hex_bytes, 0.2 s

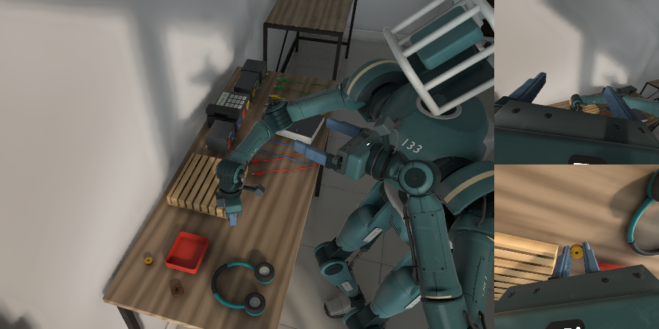R -67 1045 802, -1 100 -1, 17 -1 -98, 22. L 127 555 630, -77 7 63, 63 17 76, 110. Base. Camera 1112, -1 71 70, 100 2 0

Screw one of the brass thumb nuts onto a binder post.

9436207FA7FD806903FF3800800800800800800000800800800
